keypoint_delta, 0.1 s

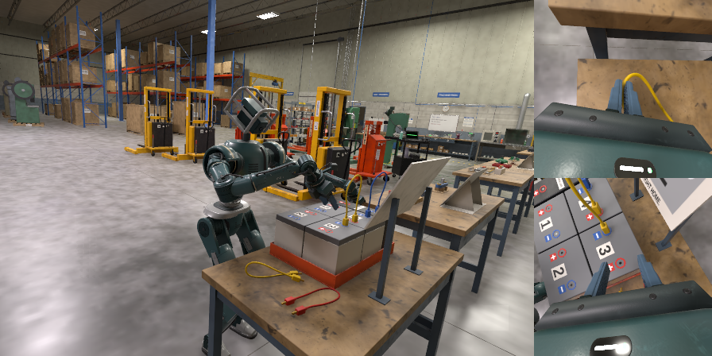R 271 331 1103, 56 76 33, 51 0 -86, 50. L 642 560 1802, 55 76 34, 51 2 -86, 6. Base. Camera 665, 2 22 98, 100 -7 0

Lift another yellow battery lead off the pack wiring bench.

R500500500 L506461466498499507503499497 B500500500
